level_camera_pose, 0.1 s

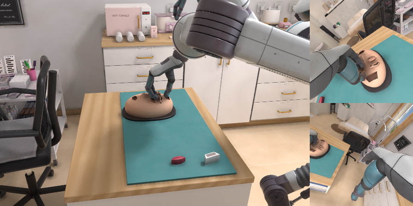R 183 213 1434, 0 100 0, -100 0 1, 119, tips 21 -14 152, 30 130 154, 6 130 155. L 26 468 1045, 0 100 -1, 99 0 16, 24, tips 21 -36 153, 30 -79 155, 6 -82 154. Base. Camera 1371, 0 44 90, 100 0 0
R546553609500600500400500501119t500500500i500500500m500500500 L506617511500600499599500516024t500500500i500500500m500500500 B500500500

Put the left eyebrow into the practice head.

L506616511500600501599500516026i499500500m500496502
